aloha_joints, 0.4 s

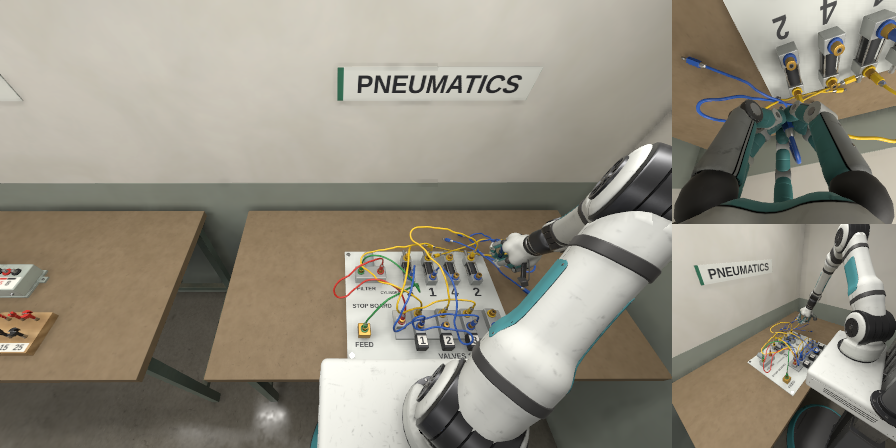R joints 44 38 107 37 26 -97, 514 -347 167, 35 4 -94, 88 33 34, 8, tips 0 -7 142, 10 -3 144, 10 10 143, -9 10 143, -9 -3 145. Torso joints 842. Base. Camera 19 185 933, 64 0 -77, 0 -100 0
[0.774, 0.661, 1.873, 0.654, 0.460, -1.691, 0.05, 0.000, -0.007, 0.142, 0.010, -0.003, 0.144, 0.010, 0.010, 0.143, -0.009, 0.010, 0.143, -0.009, -0.003, 0.145, 0.842, 0.000, 0.000, 0.000]

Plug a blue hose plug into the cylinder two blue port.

[0.821, 0.709, 1.985, 1.279, 0.461, -2.185, 0.22, 0.000, 0.021, 0.115, -0.031, 0.006, 0.101, -0.021, -0.019, 0.099, 0.022, -0.019, 0.100, 0.034, 0.004, 0.098, 0.842, 0.000, 0.000, 0.000]
